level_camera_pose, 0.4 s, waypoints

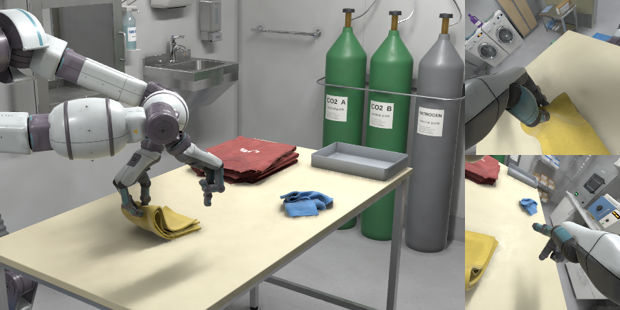R -76 609 1598, 0 100 0, 90 0 44, 0, tips 81 107 104, 24 72 157, 8 54 93. L -262 673 1699, 12 99 11, 70 -16 70, 7, tips 20 -34 154, 30 -60 154, 5 -62 154. Base. Camera 764, 0 29 96, 100 0 0
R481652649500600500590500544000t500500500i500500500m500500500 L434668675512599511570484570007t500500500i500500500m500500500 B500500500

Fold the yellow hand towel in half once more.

Rt452443492i500502500 L437660678510599512567484572000t503477494i499510496m501506497
